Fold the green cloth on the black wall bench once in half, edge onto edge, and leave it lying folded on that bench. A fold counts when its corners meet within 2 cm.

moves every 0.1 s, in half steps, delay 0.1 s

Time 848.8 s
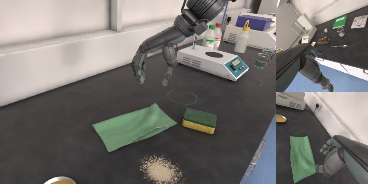C530 R513566386501600500401501517051t518521648i525590649m505590649r485591645l467593630e599454397 L432555147500600500600500507114t518513647i525376648m505376649r485375645l467377622e530545135

hold
hold
hold
hold
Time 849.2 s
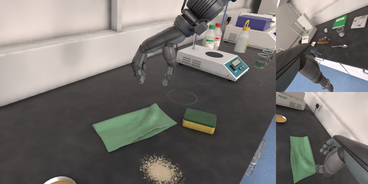C530 R513566386501600500401501517051t518521648i525590649m505590649r485591645l467593630e599453397 L432555147500600500600500507114t518513647i525376648m505376649r485375645l467377622e530545135

hold
hold
hold
hold
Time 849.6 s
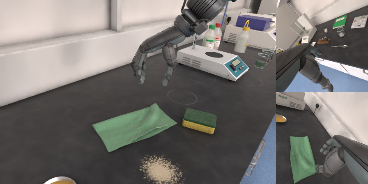C530 R513566386501600500401501517051t518521648i525590649m505590649r485591645l467593630e599453397 L432555147500600500600500507114t518513647i525376648m505376649r485375645l467377622e530545135

done
